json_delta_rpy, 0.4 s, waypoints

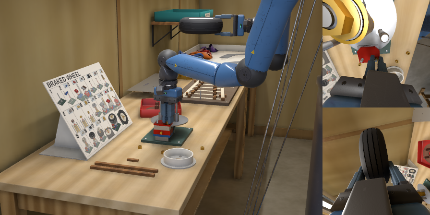R 335 -493 401, 100 5 0, 0 0 -100, 68. L 464 43 96, 0 0 -100, -95 31 0, 12. Camera 179 1456 556, 21 -94 -28, -98 -21 -1

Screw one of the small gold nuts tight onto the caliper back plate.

{"right": {"position": {"x": -0.9, "y": 1.0, "z": 2.9}, "rotation": {"roll": 0.0, "pitch": -1.6, "yaw": 0.0}, "grip": 0.61}, "left": {"position": {"x": -0.9, "y": 0.6, "z": 0.8}, "rotation": {"roll": 0.0, "pitch": 0.0, "yaw": -31.8}, "grip": 0.00}}
